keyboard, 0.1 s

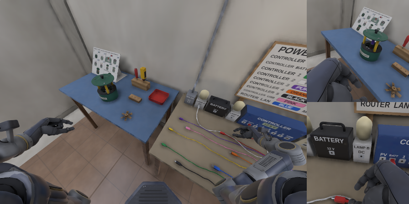R 518 599 311, -45 82 36, 62 0 78, 9, tips 15 30 124, 15 64 125, 6 43 74, -10 40 66, -21 39 59. L -382 412 247, 56 70 45, 62 0 -78, 9, tips 15 -30 124, 15 -64 126, 7 -44 74, -10 -40 66, -21 -39 59. Base. Head 0 46. Camera 673, 0 72 70, 100 0 0

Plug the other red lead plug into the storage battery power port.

R> a3 f3 w2 q1 thumb 0 1 0
